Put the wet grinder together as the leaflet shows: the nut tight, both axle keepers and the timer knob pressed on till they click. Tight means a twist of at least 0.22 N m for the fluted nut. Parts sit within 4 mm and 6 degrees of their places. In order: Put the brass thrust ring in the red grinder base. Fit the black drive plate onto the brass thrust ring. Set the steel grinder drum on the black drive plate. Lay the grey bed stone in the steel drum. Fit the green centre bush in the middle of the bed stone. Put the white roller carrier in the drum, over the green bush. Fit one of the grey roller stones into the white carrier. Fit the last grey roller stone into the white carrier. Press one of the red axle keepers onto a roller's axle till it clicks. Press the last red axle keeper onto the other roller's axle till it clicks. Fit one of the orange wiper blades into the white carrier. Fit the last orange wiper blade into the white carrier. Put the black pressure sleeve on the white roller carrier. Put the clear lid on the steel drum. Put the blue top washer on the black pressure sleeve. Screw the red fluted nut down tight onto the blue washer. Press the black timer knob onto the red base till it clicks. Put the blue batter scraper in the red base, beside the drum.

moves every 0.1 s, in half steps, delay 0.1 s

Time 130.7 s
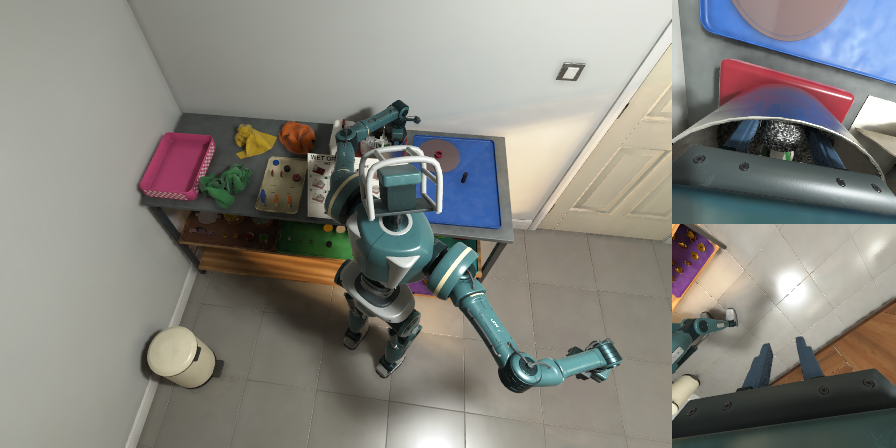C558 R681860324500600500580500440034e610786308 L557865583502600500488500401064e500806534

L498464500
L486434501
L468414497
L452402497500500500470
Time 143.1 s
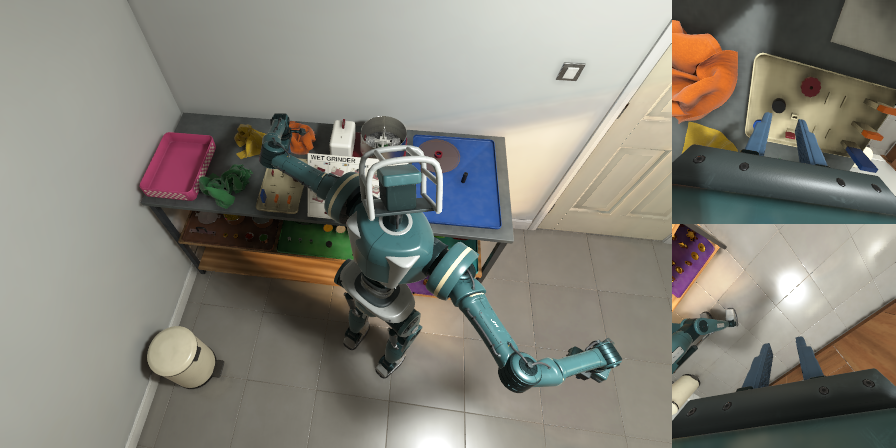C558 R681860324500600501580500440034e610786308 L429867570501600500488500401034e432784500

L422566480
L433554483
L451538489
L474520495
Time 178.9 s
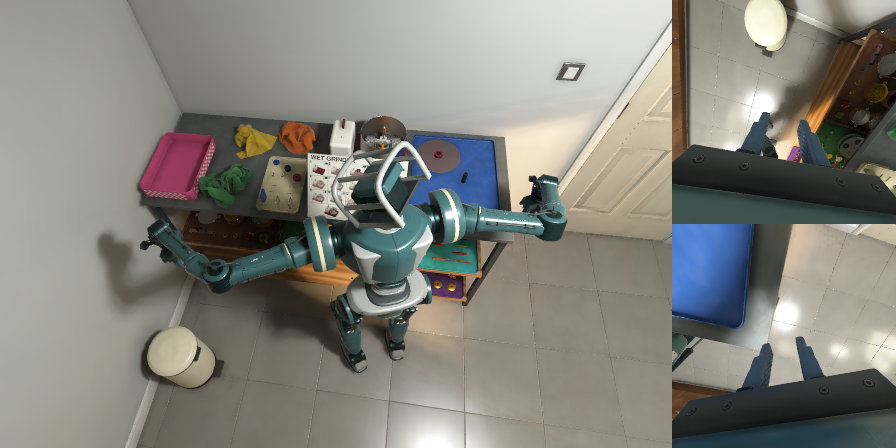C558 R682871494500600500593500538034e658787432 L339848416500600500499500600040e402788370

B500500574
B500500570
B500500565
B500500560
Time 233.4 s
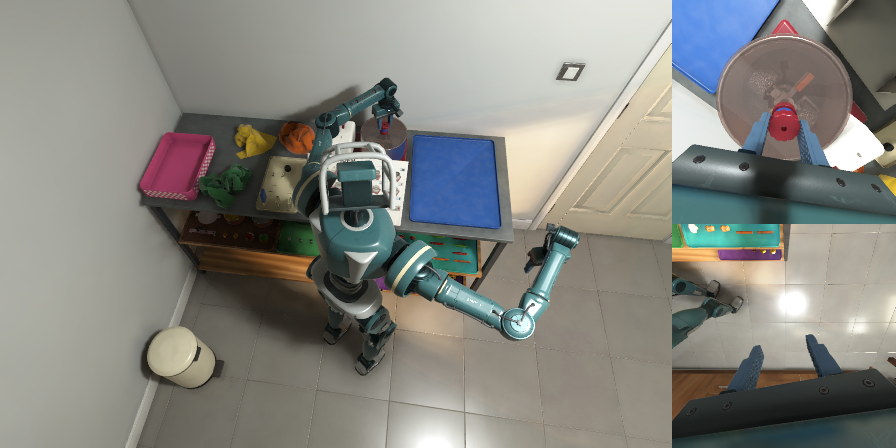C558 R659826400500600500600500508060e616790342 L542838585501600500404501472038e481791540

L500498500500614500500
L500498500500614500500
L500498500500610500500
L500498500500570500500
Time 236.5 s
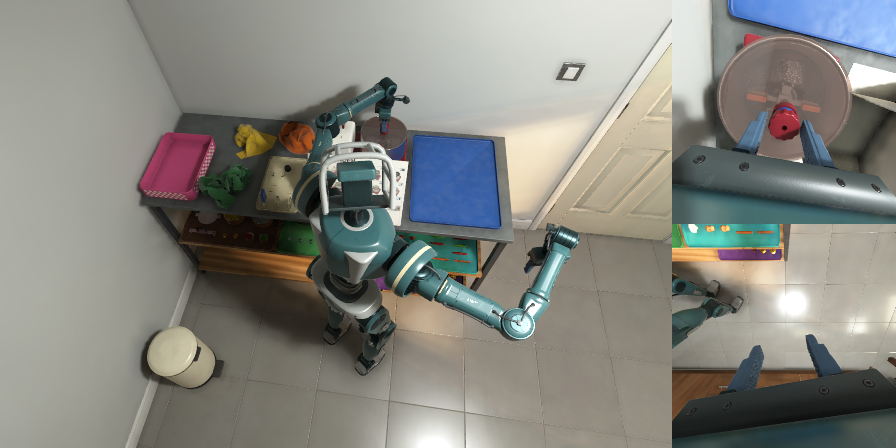C558 R659826400500600500600500508060e616790342 L542838585501600500495500400047e481791540

L500500498500386500500
L500500500500386500500
L500500500500386500500
Re500502500 L500500500500384500500e502498500
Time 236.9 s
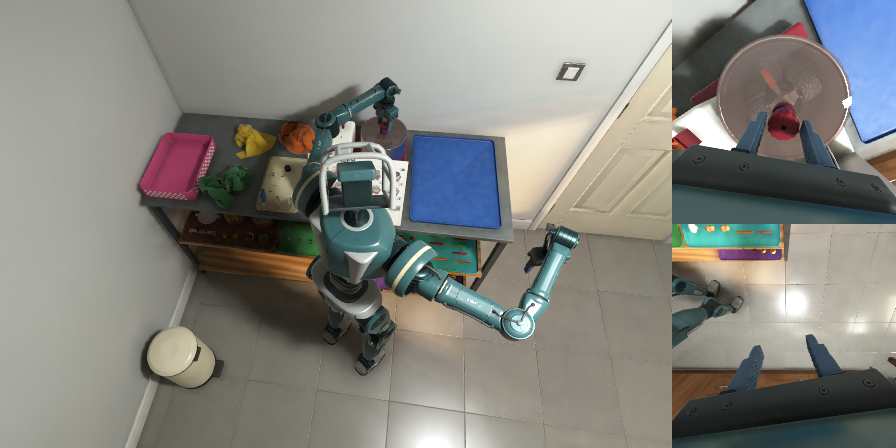C558 R659826400500600500600500508060e616791342 L542838585501600500576499435047e481791540

L500500500500384500500
Re498492498 L500500500500384500500e500500502
L500500500498386500500
L500500500500384500500
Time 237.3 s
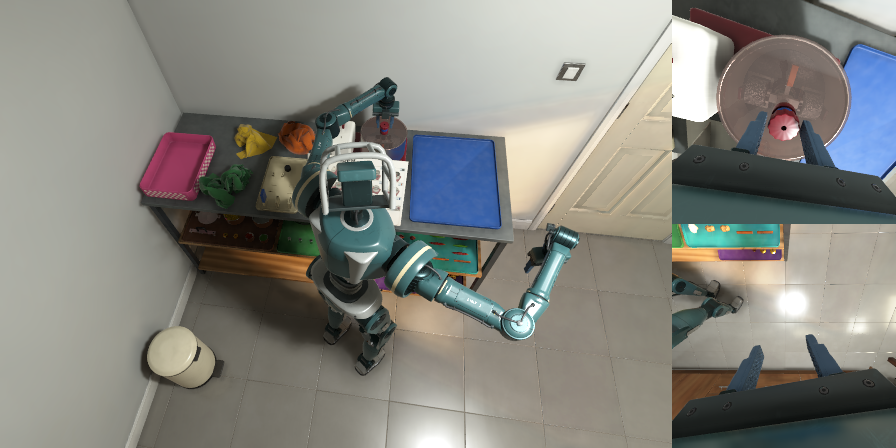C558 R659826400500600500600500508060e616790342 L542838585501600500600499502047e481791540

L498500500500384500500e498500502
L500500500500386500500
L500498500500386500500
L500500500500386500500
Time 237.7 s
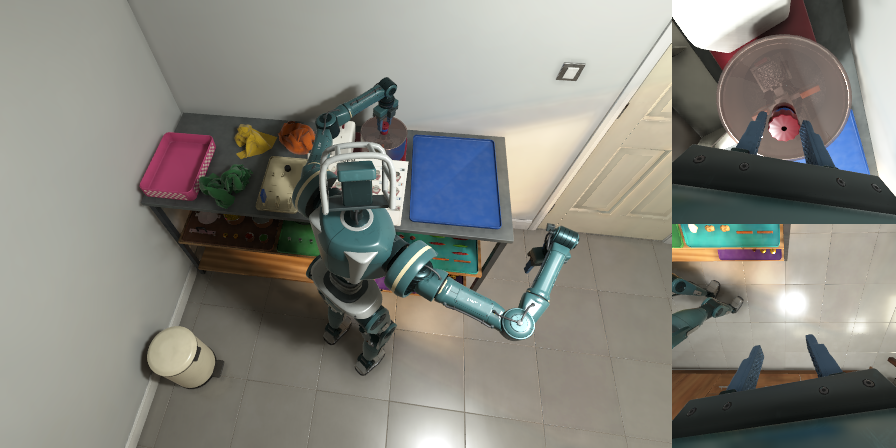C558 R659826400500600500600500508060e616790342 L542838585501600500566499575047e481791540

L500502500500384500500e500498502
Re502498500 L500500500500386500500
L500498500500410500500
L500500500500454500500
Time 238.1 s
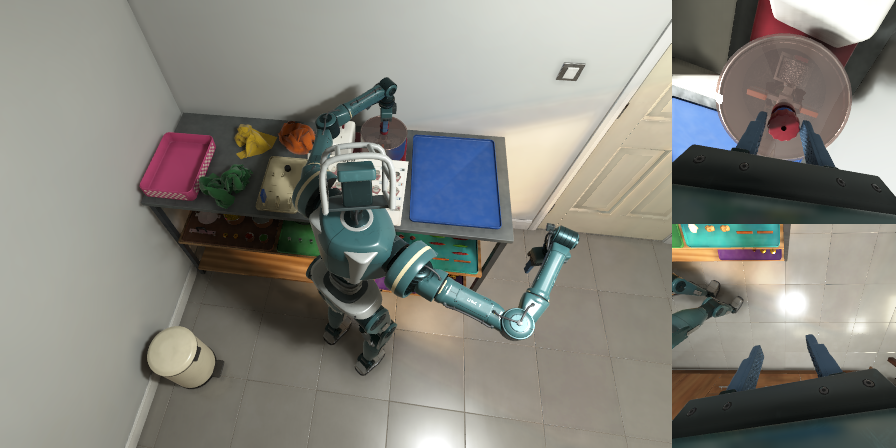C558 R659826401500600500600500508060e616790342 L542837585501600500482500598047e481791540

hold
hold
L500500500500500500460
L500500500500500500460
L500500500500500500460
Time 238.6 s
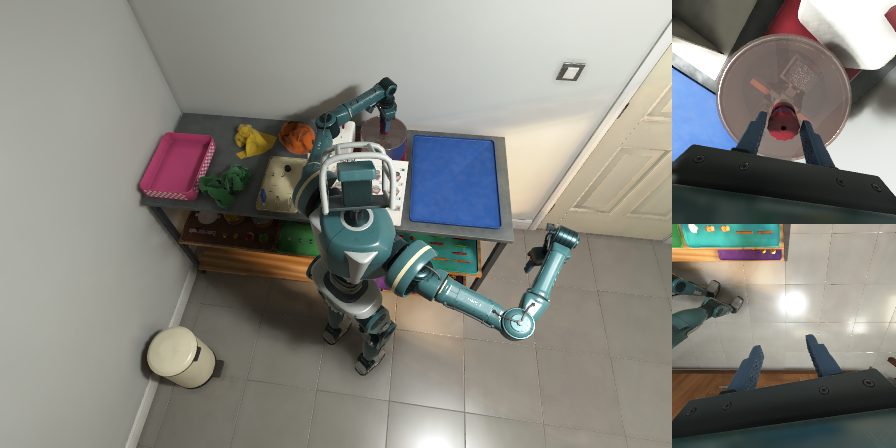C558 R659826400500600500600500508060e616790342 L542838585501600500470500595047e481791540

hold
hold
hold
L500500500500500500461
hold
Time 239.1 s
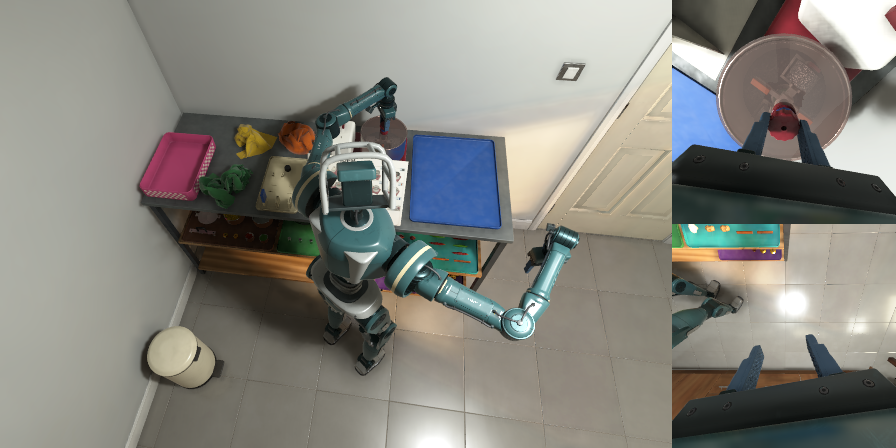C558 R659826400500600500600500508060e616790342 L542838585501600500470501596038e481791540

L500500500500524500500
L500500500500568500500
L500500500500602500500
L500498500500614500500
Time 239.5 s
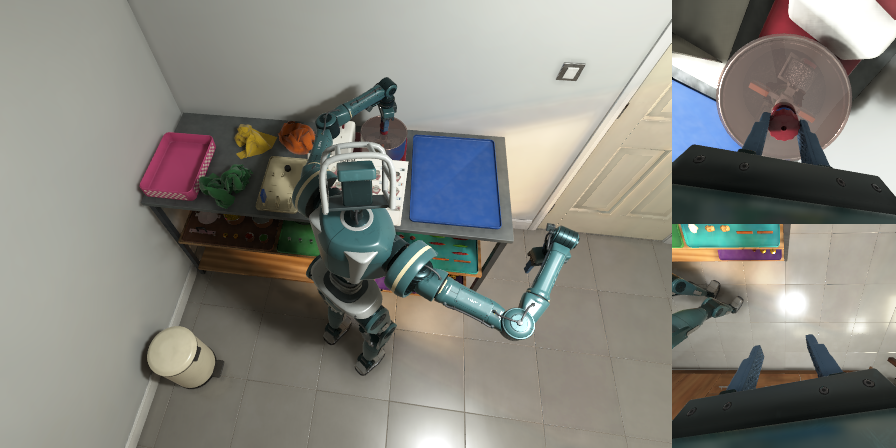C558 R659826400500600500600500508060e616790342 L542838585501600500491500600038e482791540

L500498500500614500500
L500498500500614500500
L500498500500616500500e498494500
L500498500500614500500
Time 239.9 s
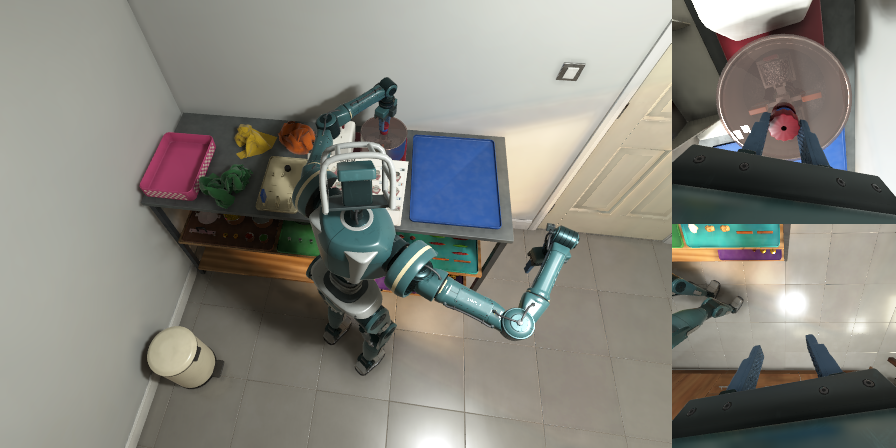C558 R659826401500600500600500508060e616790342 L542838585501600500567500575038e482792540

L500498500500616500500
L500498500500614500500
L500498500500616500500e500494502
L500498500498616500500
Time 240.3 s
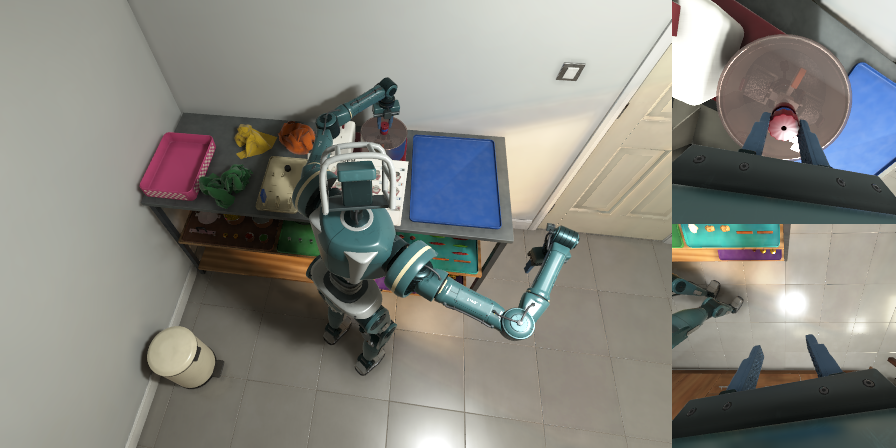C558 R659826401500600500600500508060e616790342 L542838585500600500600500492038e482791540

L500498500498616500500
L500498500498616500500
L500498500498614498500
L500498500498614498500e498494502
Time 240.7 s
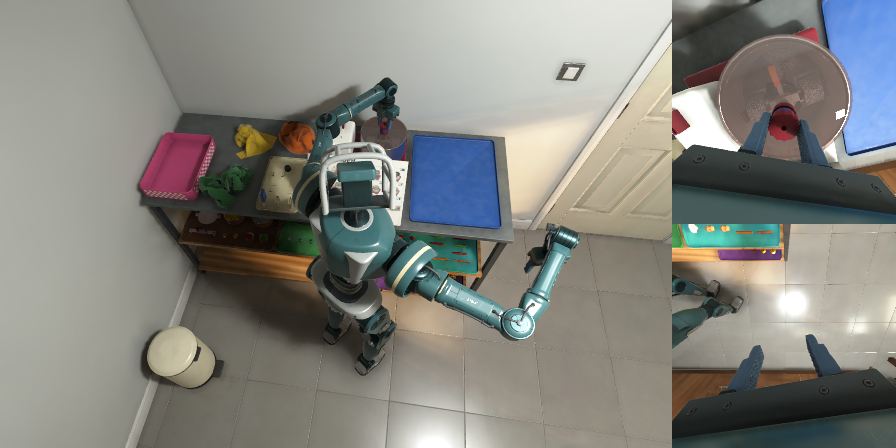C558 R659826401500600500600500508060e616790342 L542838585500600500562500421038e482791540

L500498500498614500500
L500498500498614500500
L500498500498616500500
L500498500498614500500
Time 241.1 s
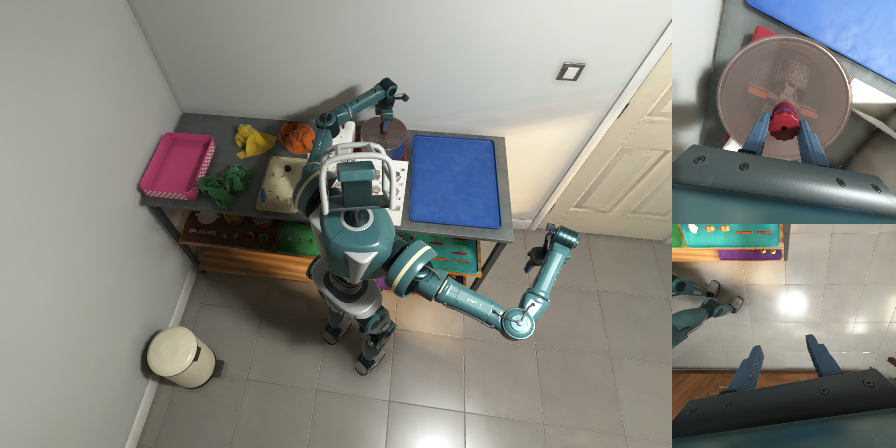C558 R659826401500600500600500508060e616790342 L542838585501600501484501401038e481791540

L500498500498616500500e500494500
L500498500498614500500
L500498500498614500500
L500498500498616500500
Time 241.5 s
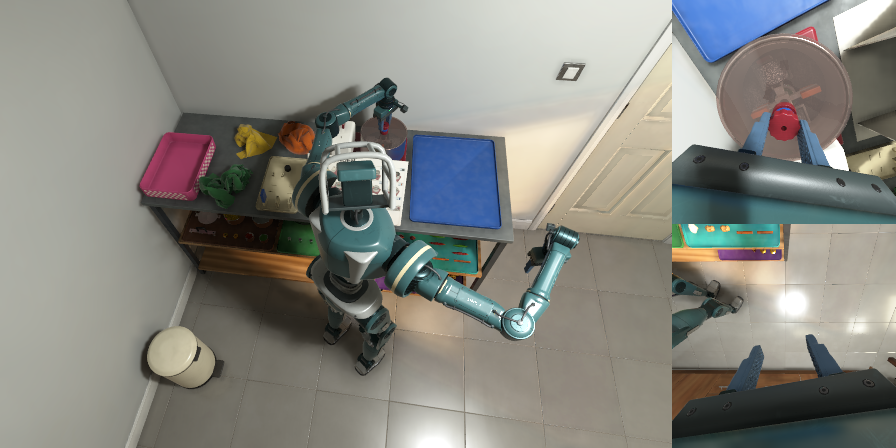C558 R659826400500600500600500508060e616790342 L542838585501600500417501444038e481790540

L500498500498616500500
Re500502500 L500498500500616500500e502492500
L500498500500614500500
L500498500500614500500
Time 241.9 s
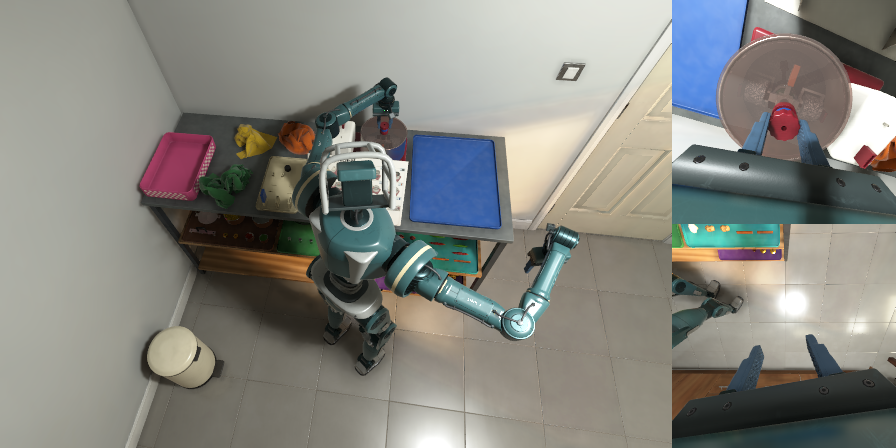C558 R659826400500600500600500508060e616790342 L542838585501600500401501513038e481790540

L500498500500590500500
L500498500500548500500
L500498500500514500500
hold
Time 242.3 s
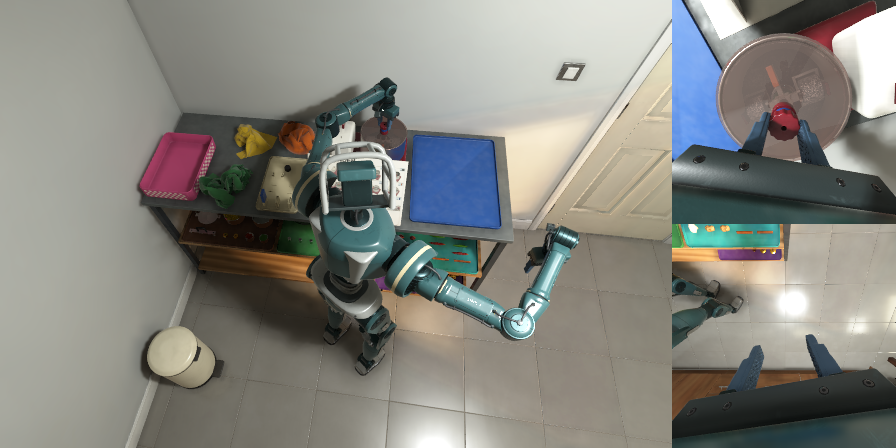C558 R659826401500600500600500508060e616790342 L542838585501600500426501567038e481790540

hold
L500498500500500500510
L500498500500500500509
hold
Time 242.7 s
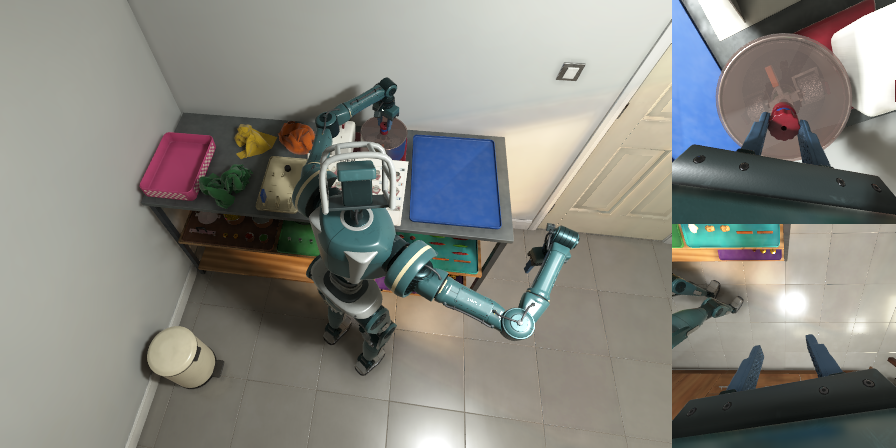C558 R659826401500600500600500508060e616790342 L542838585501600500427501568048e481790540

hold
L500500500500476500500
L500500500500432500500
L500500500500398502500e500498500
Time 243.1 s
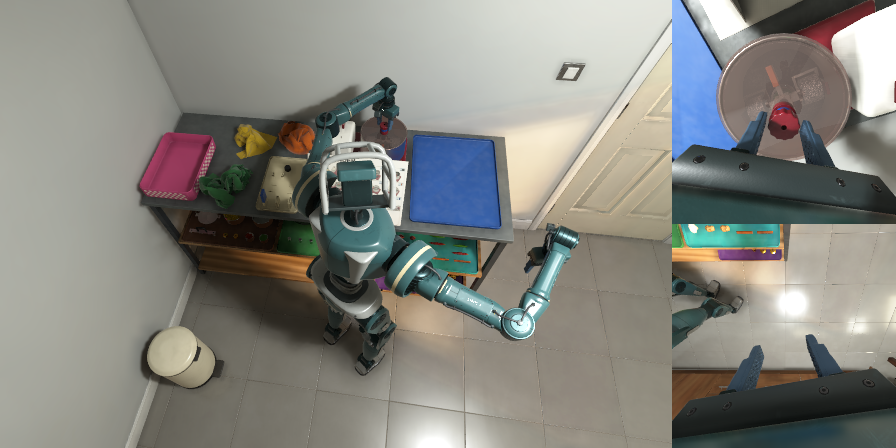C558 R659826401500600500600500508060e616790342 L542838585501600500423501564047e481790540

L500500500500386502500
L500500500500384500500
L498500500500384500500e496500502
L498500500500386500500
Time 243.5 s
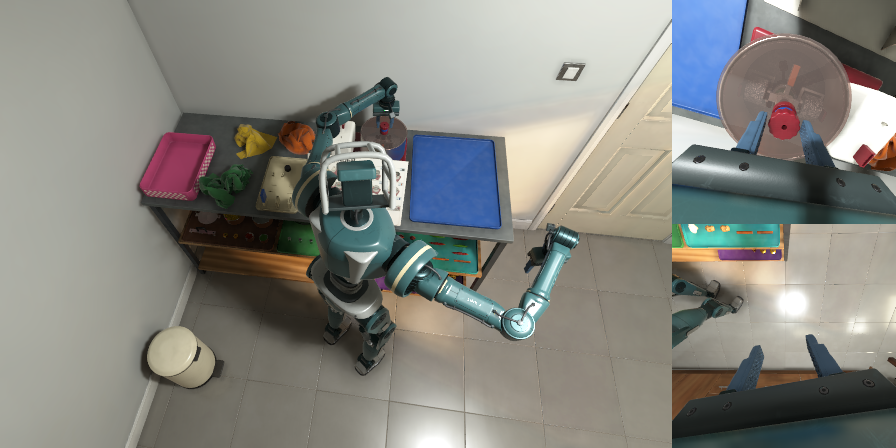C558 R659826400500600500600500508060e616790342 L542838585501600500400501492047e482790540

L500500500500386500500
L500500500500386500500
Re500502500 L500500500500386500500e502496500
L500500500500384502500
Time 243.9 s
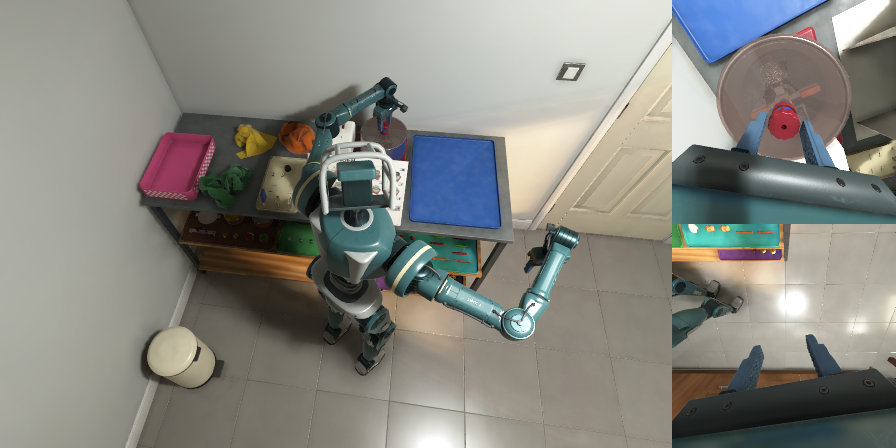C558 R659826400500600500600500508060e616790342 L542837585501600500437501422047e481791540

L500500500500384500500
L502500498500386500500
L500500500500384500500
Re500502500 L500500500500384500500e502496500
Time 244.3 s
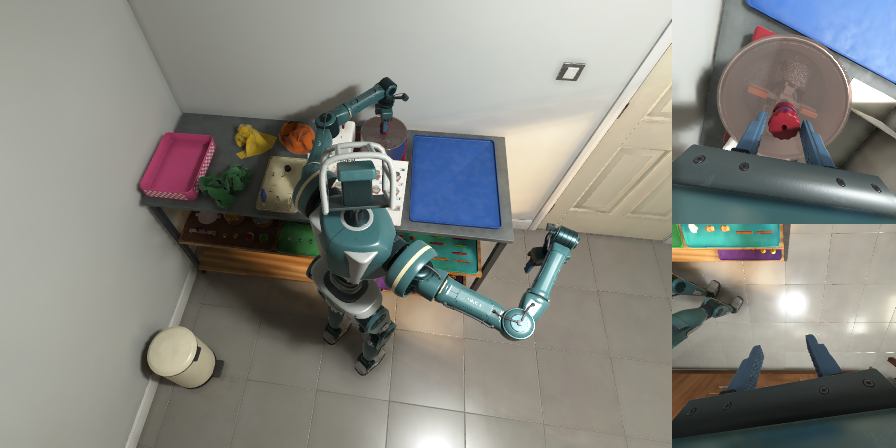C558 R659826400500600500600500508060e616790342 L542837585501600500515500401047e481791540

L500500500500386500500
L500500500500386500500
L500502500500386500500
L500500500500384500500
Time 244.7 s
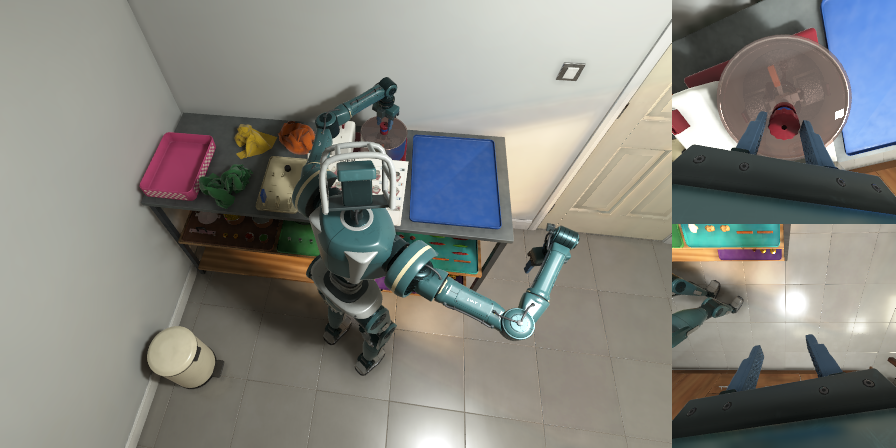C558 R659826400500600500600500508060e616791342 L542837585501600500582499443047e481791540

Re500502500 L500500500500384500500e500496500
L500500498500386500500
Re500494498 L500498500500386500500e498498502
L500500500500386500500
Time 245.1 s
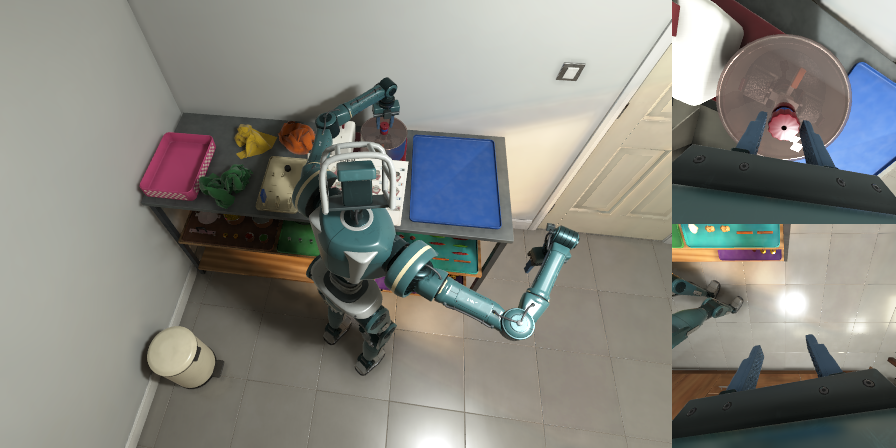C558 R659826400500600500600500508060e616790342 L542838584501600500594499533047e481791540

L500500500500386500500
L500500500500384500500
Re500502500 L500500500500386500500e500498500
L500500500500386500500
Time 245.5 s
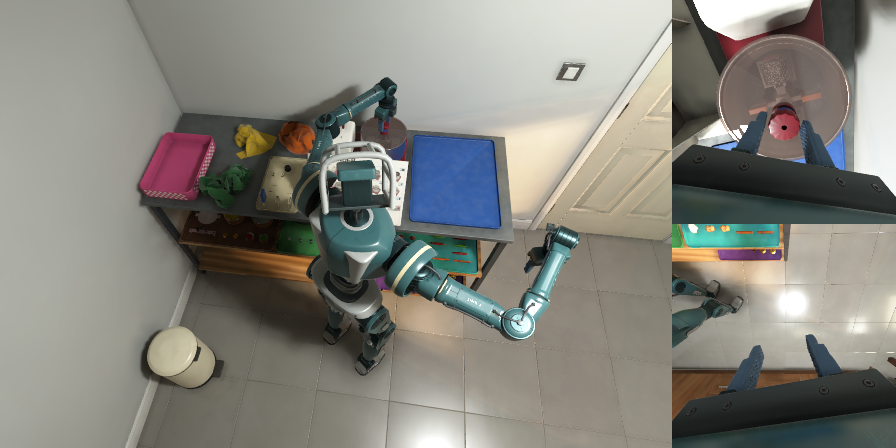C558 R659826401500600500600500508060e616790342 L542837585501600500541500591047e482792540

L500500500500384500500
L500500500500410500500
L500500500500454500500
hold
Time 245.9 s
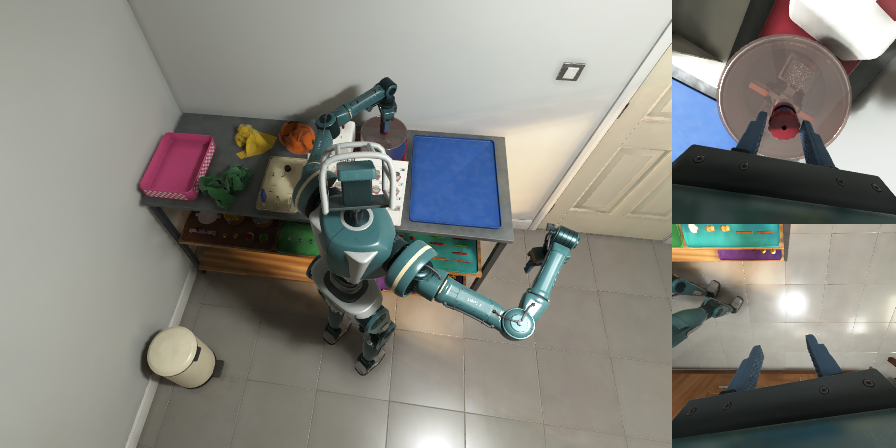C558 R659826400500600500600500508060e616790342 L542837585501600500472500596047e482792540

hold
L500500500500502500460
L500500500500500500460
L500500500500500500460
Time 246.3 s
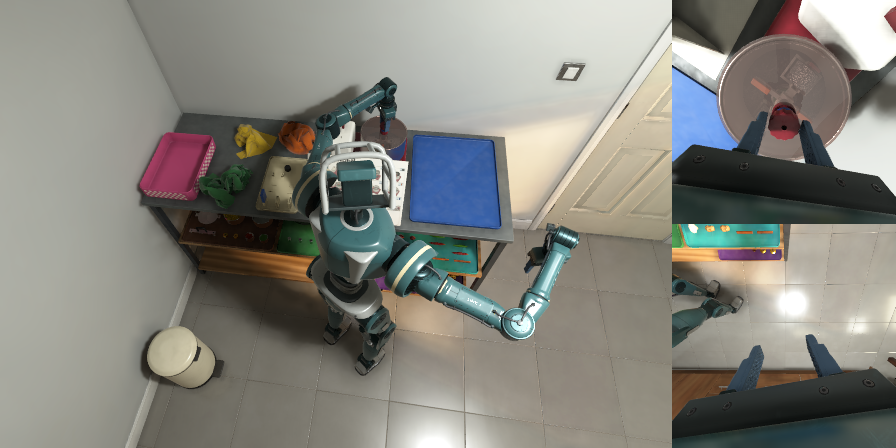C558 R659826400500600500600500508060e616790342 L542837585501600500470500595041e482792540

hold
L500500500500526500500
L500500500500568500500
L500500500500602500500e502494502
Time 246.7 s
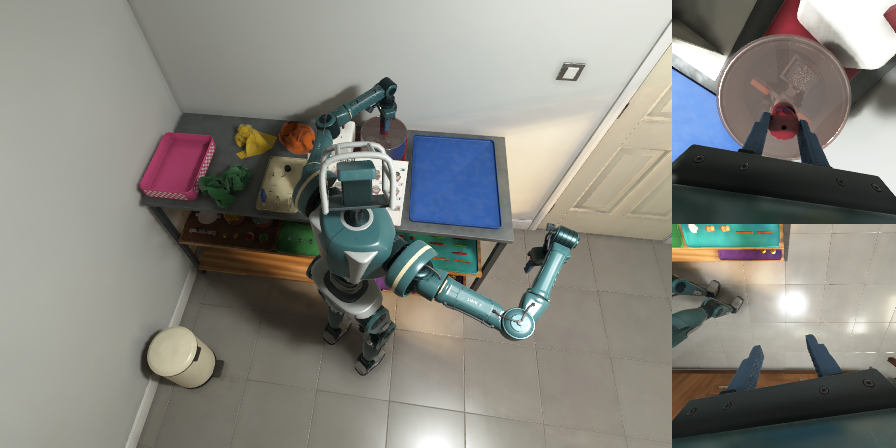C558 R659826401500600500600500508060e616790342 L542837585501600500482500598038e482792540

L500500500500614500500
L500500500500616500500
L500500500500614500500
L500500500500616500500e498496500
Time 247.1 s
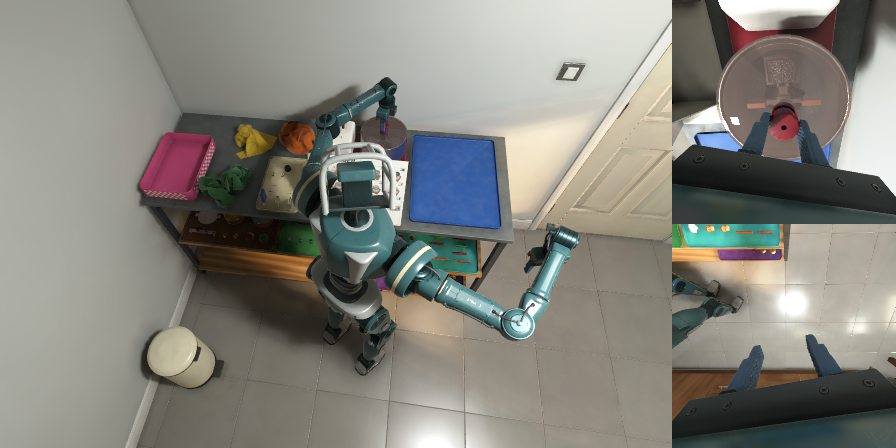C558 R659826401500600500600500508060e616791342 L542838585501600500558500581038e482792540

L500500500500614500500
L500500500500616500500
L500500500498614500500
L500500500498614500500e500494500
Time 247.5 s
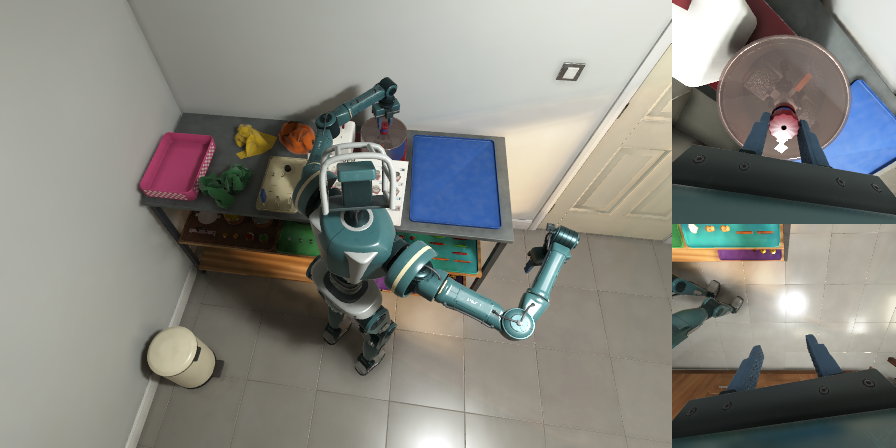C558 R659826401500600500600500508060e616791342 L542838585501600500597499522038e482791540

L500500500500614500500
L500500500500614500500
L500500500498616500500
L500500500498616500500
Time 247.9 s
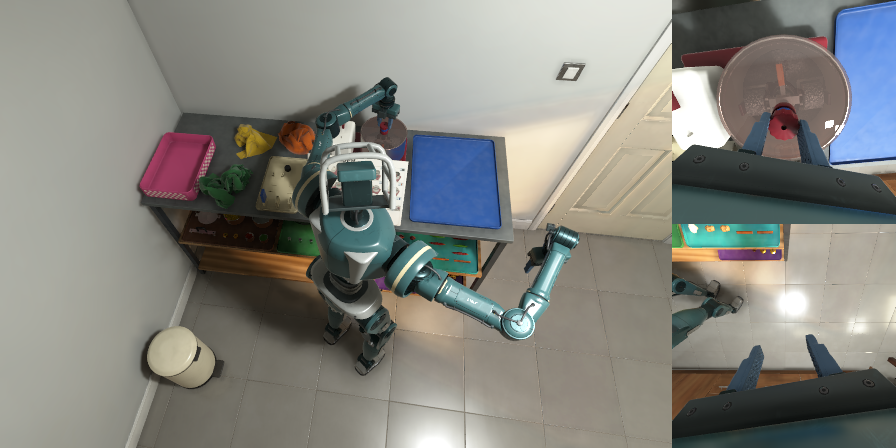C558 R659826401500600500600500508060e616791342 L542838585501600500577500436038e482791540

L500500500498616500500e498496502
L498500500498614500500
L498500500498616500500
L498500500498616500500
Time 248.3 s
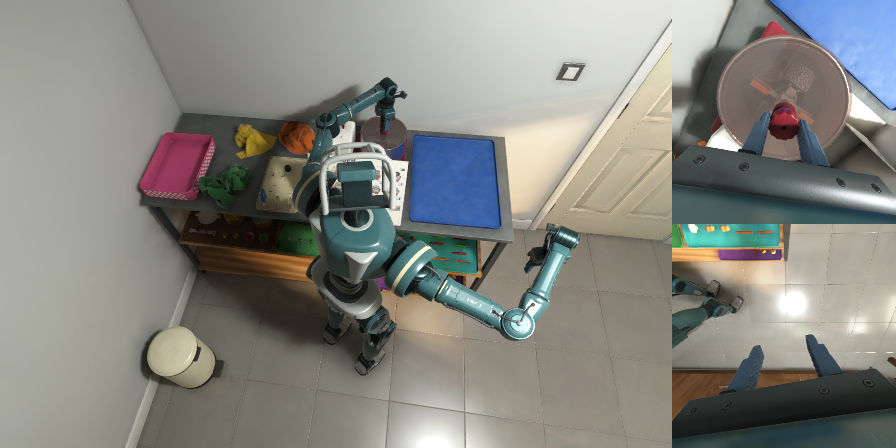C558 R659826400500600500600500508060e616791342 L542838585501600500505500400038e481791540

L500500500498614500500e500496500
L500500500498614500500
L500500500498614500500
L498500500498614500500
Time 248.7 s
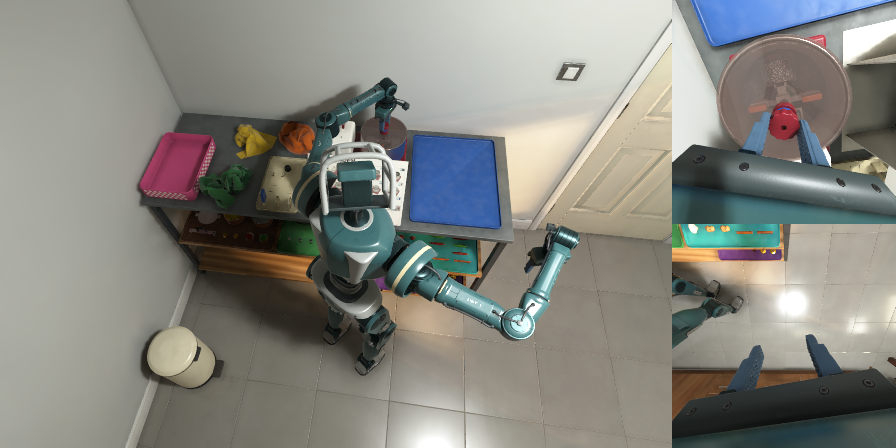C558 R659826400500600500600500508060e616790342 L542838585501600500438501422038e481790540

Re500502500 L498500500498616500500e500494500
L500500500500616500500
L500500500500616500500
L500500500500616500500
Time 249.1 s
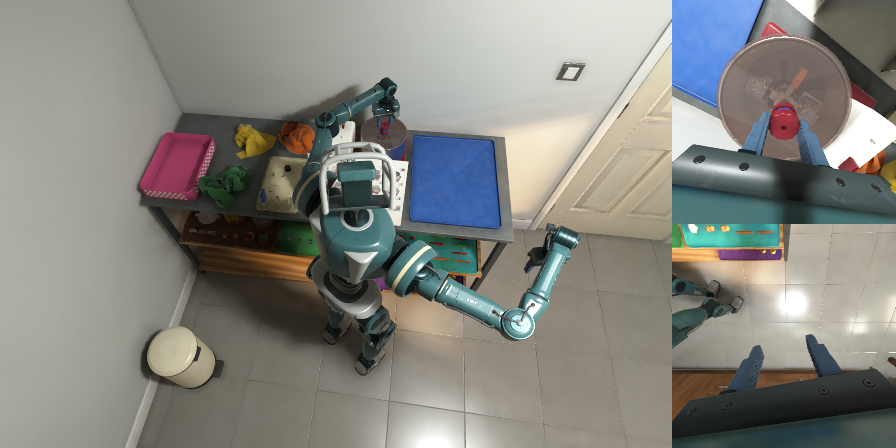C558 R659826400500600500600500508060e616791342 L542838585501600500400501502038e481790540

L500498500500616500500
L500498500500590500500
L500498500500546500500
hold
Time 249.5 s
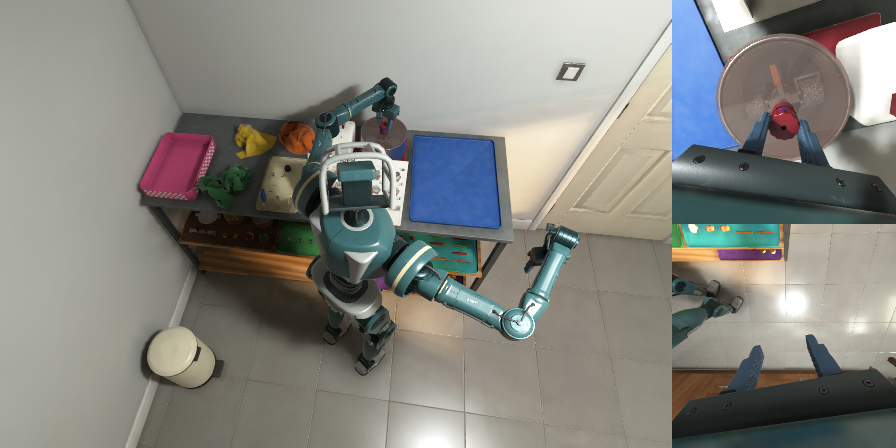C558 R659826401500600500600500508060e616791342 L542838585501600500423501563038e481790540

hold
L500498500500500500510
L500498500500500500509
hold
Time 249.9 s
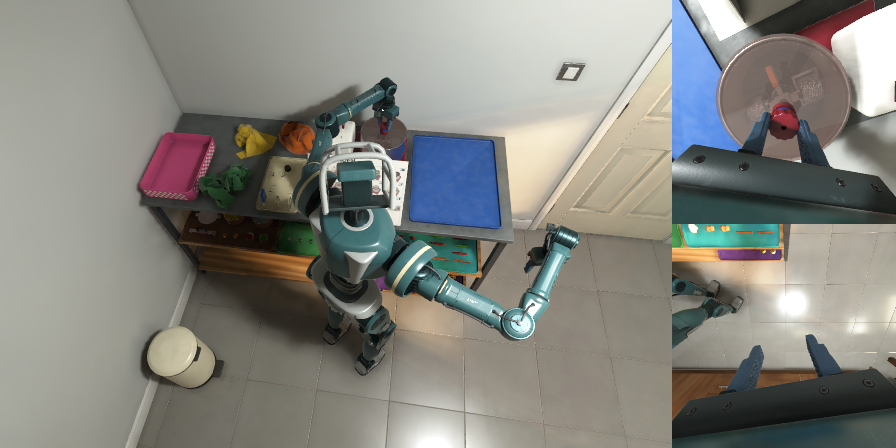C558 R659826401500600500600500508060e616791342 L542838585501600500427501568042e481790540

hold
L500502500500492500500
Re500502500 L500502500500456500500e500494500
L500500500500414500500
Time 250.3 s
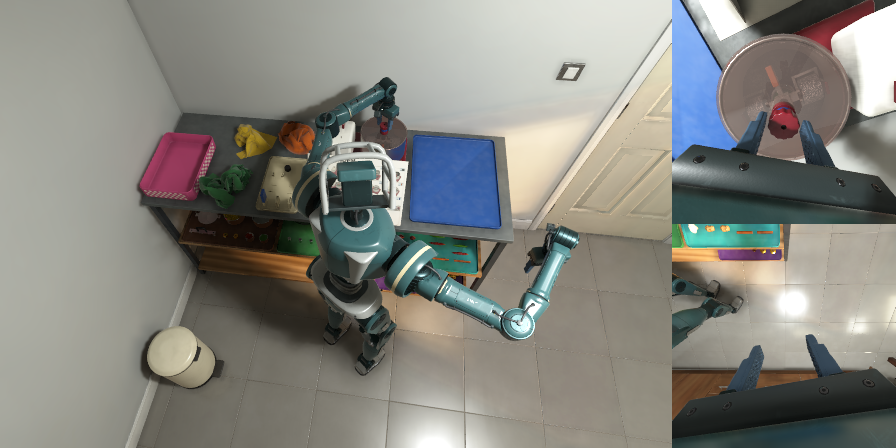C558 R659826401500600500600500508060e616791342 L542838585501600500423501564047e481790540

L500498500500392500500
Re498492498 L500500500500390502500e500504502
L498502500500388502500
Re500498498 L500500500500386500500e500496500
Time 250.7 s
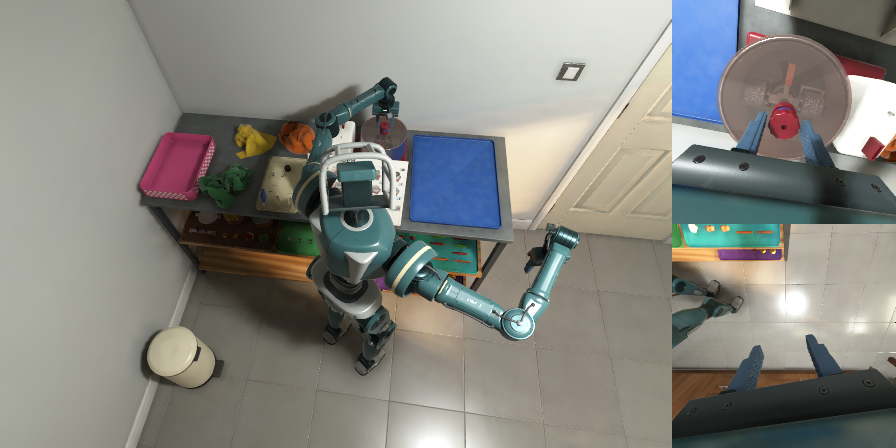C558 R659826401500600500600500508060e616790342 L542837585501600500400501505047e481790540

L500502500500388500500
L500500500500388500500
L500500500500388500500
L500500500500388500500
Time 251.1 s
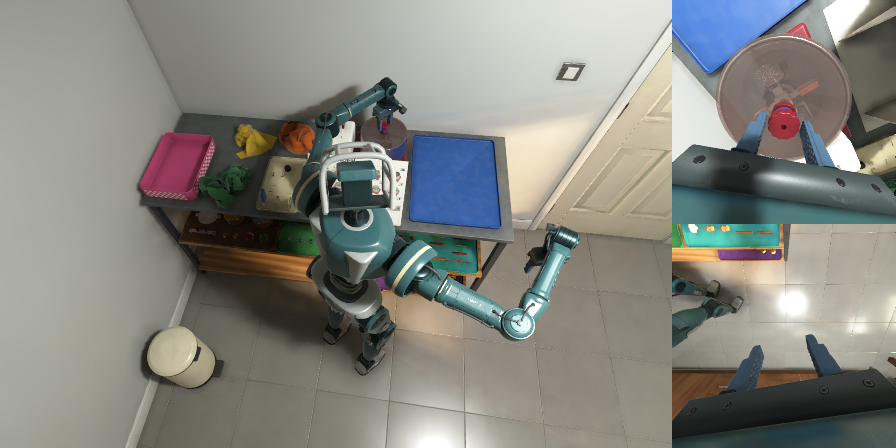C558 R659826400500600500600500508060e616790342 L542838585501600500435501424047e481790540

Re500502500 L500500500500388500500e502496500
L500500500500386500500
L500498500500386500500
L500500500500388500500
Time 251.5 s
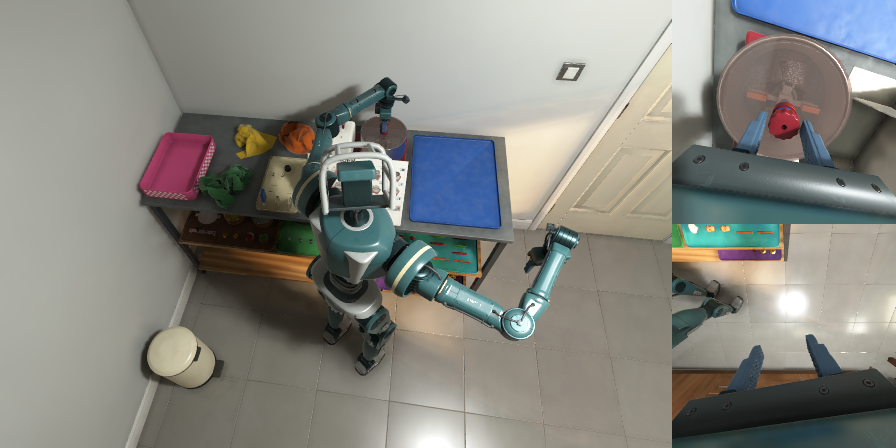C558 R659826400500600500600500508060e616790342 L542838585501600500510500401047e481790540

Re500502500 L500500500500388500500e502498500
L500502500500388500500
L500500500500386500500
L500500500500386500500
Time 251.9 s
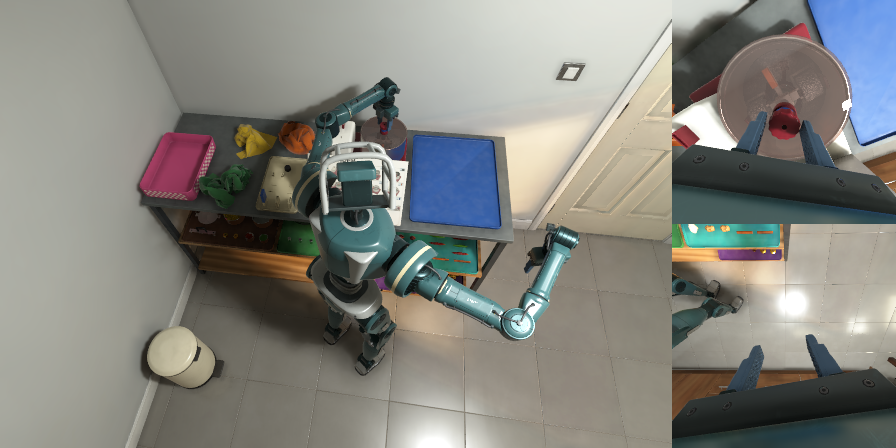C558 R659826400500600500600500508060e616791342 L542838585501600500572500430047e481790540

Re500502500 L500500500500388500500e502498500
Re500494498 L500500500500388500500e500496502
L500498500500386500500
L500500500500386500500
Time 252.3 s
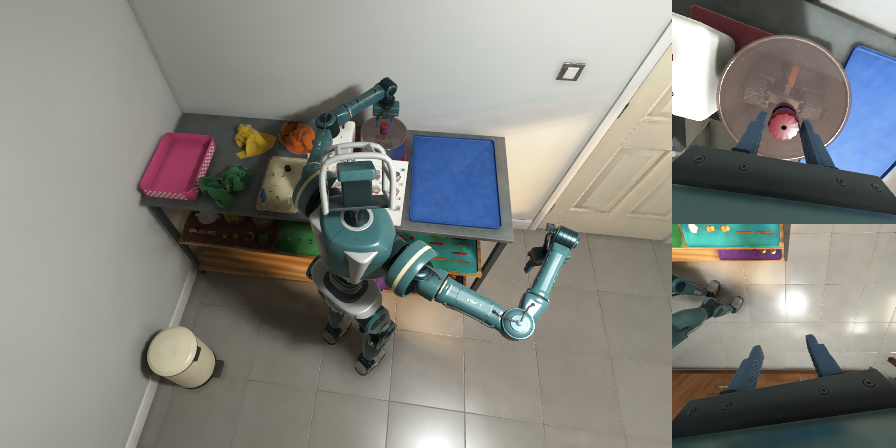C558 R659826401500600500600500508060e616790342 L542838585501600500600499503047e481791540

L500502500500388500500
L500500500500390500500
L500500498500388500500e500498502
L500500500500388500500
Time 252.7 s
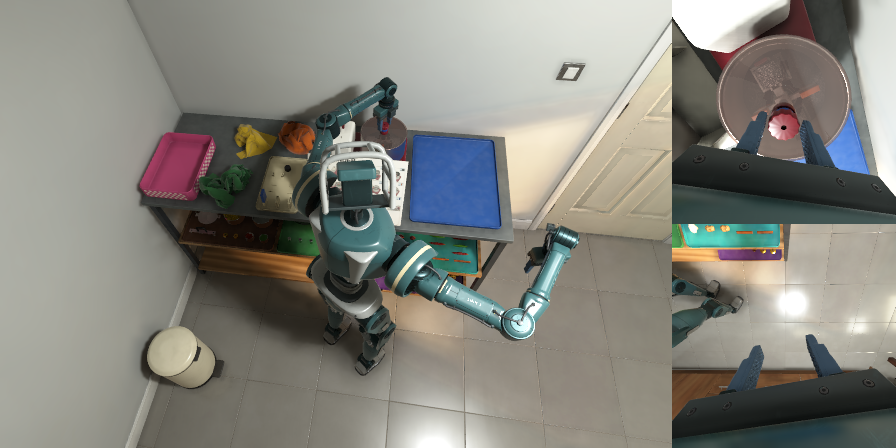C558 R659826401500600500600500508060e616790342 L542838585501600500567500575047e482792540

L500500500500388500500
L500500500500394500500
L500500500500432500500
L500498500500474500500
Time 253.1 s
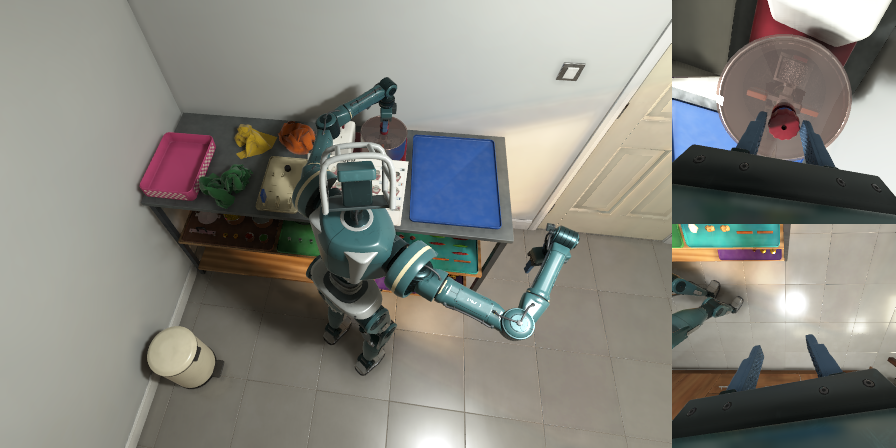C558 R659826400500600500600500508060e616791342 L542838585501600500494500600047e482792540

L500500500
L500500500500500500460
L500500500500500500460
L500500500500500500460
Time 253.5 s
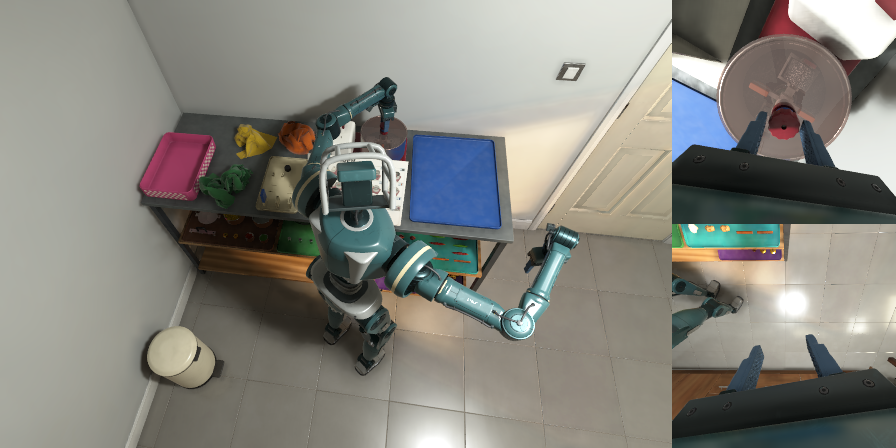C558 R659826400500600500600500508060e616791342 L542837585501600500482500598045e482792540

L500500500500500500490
L500500500500508500490
L500500500500544500490e498494500
L500500500500584500500
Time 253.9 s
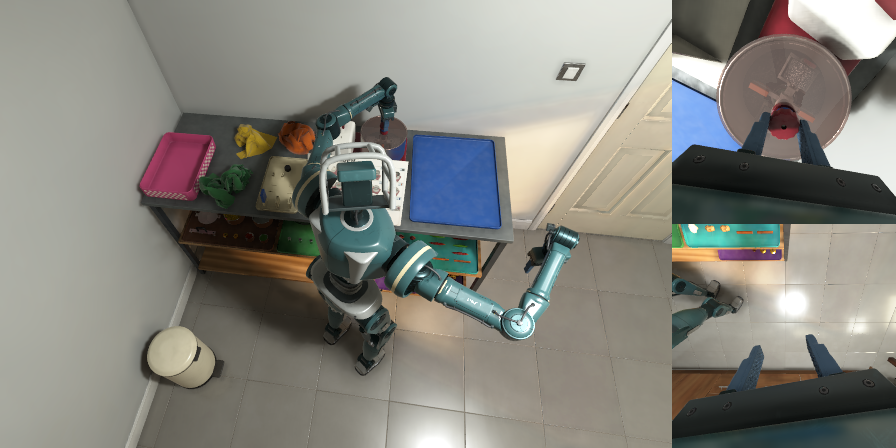C558 R659826401500600500600500508060e616791342 L542837585501600500487500599039e482792540

L500500500500606500500
L500500500500610500500
L500500500500610500500e496494500
L500500500500610500500
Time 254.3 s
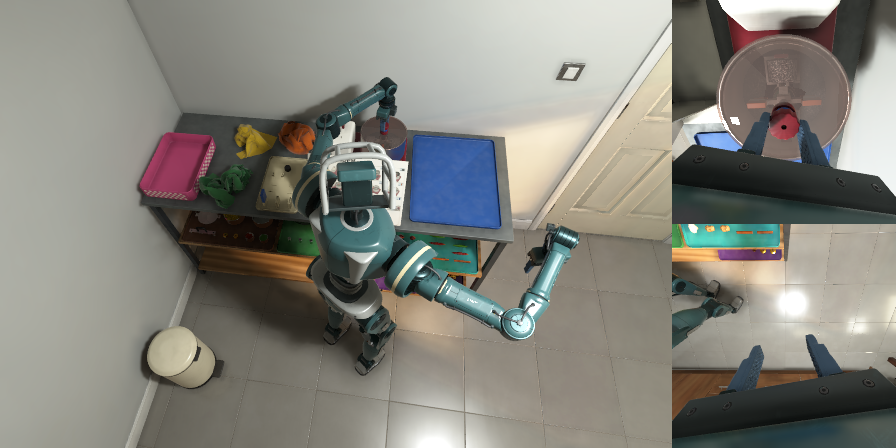C558 R659826401500600500600500508060e616790342 L542838585501600500549500587039e482792540

L500500500500610500500
L500500500500610500500
L500500500498610500500
L500500500498604500500e498494500
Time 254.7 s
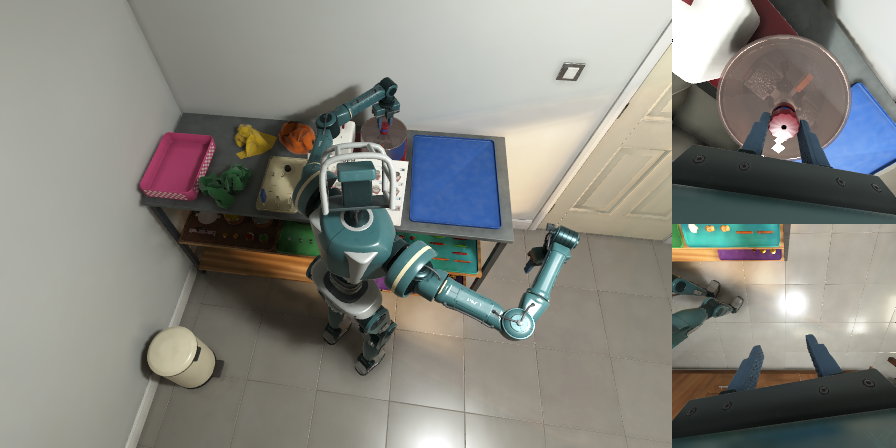C558 R659826400500600500600500508060e616791342 L542838585500600500599500517039e482791540

L500500500500566500500
L500500500500526500500
hold
hold
